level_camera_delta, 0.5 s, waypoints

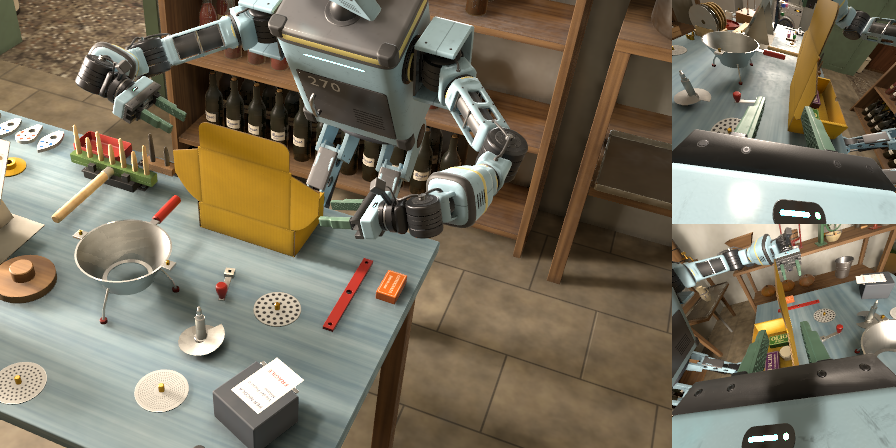R -314 976 1524, 87 30 -38, -40 1 -92, 45. L 40 1058 1321, -88 30 37, 39 0 92, 51. Base. Camera 1265, 3 64 77, 100 -5 0

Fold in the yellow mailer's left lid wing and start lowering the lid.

R511504495500501500500 L500500500500500500500 B500500500
